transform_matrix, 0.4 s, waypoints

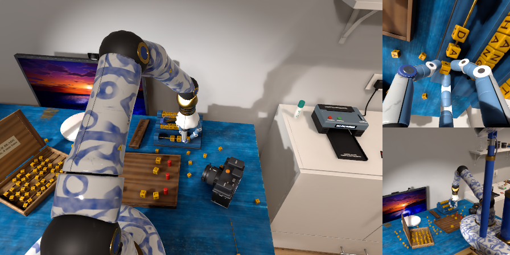R 599 -124 51, 8 -2 -100, 98 -17 8, 18, tips 0 -17 146, 14 9 147, -15 8 146. Base. Camera -78 -167 731, 73 3 -68, 7 -100 3
matrix: 0.174 0.981 0.082 0.599 0.985 -0.173 -0.016 -0.124 -0.002 0.083 -0.997 0.051; gripper: 0.018; thumb: 0.000 -0.017 0.146; index: 0.014 0.009 0.147; middle: -0.015 0.008 0.146
base: 0.000 0.000 0.000

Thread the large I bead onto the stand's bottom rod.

matrix: 0.174 0.981 0.083 0.599 0.985 -0.173 -0.016 -0.109 -0.001 0.084 -0.996 0.050; gripper: 0.003; thumb: 0.000 -0.015 0.145; index: 0.009 0.006 0.145; middle: -0.010 0.007 0.144
